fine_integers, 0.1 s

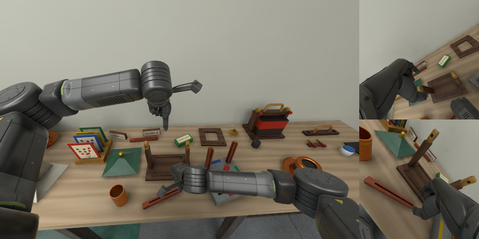R 376 93 75, 0 -1 -100, 81 59 0, 19, tips 15 23 124, 15 71 125, 6 43 74, -10 40 66, -21 39 60. L 469 160 340, -1 -1 -100, -94 -35 1, 38, tips 15 -11 124, 15 -83 126, 6 -43 74, -10 -40 66, -22 -39 60. Base. Camera 81 27 659, 78 15 -61, 20 -98 0
37644,9321,7471,14288,27975,-87,1940,1489,2276,12401,1549,7085,12530,602,4346,7422,-977,4017,6598,-2136,3900,6001,46943,15967,33956,25736,-17828,-56,3768,1451,-1054,12408,1479,-8330,12558,616,-4313,7396,-1023,-4041,6572,-2167,-3863,5975,0,0,0

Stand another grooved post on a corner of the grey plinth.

37660,8946,7488,14299,27992,-55,1945,1517,2240,12406,1477,7022,12535,594,4347,7452,-1061,4020,6594,-2112,3940,5986,46973,15506,34027,25762,-17829,-78,3775,1478,-1095,12405,1460,-8379,12554,595,-4354,7365,-1029,-4038,6560,-2138,-3862,5988,-1,-109,23
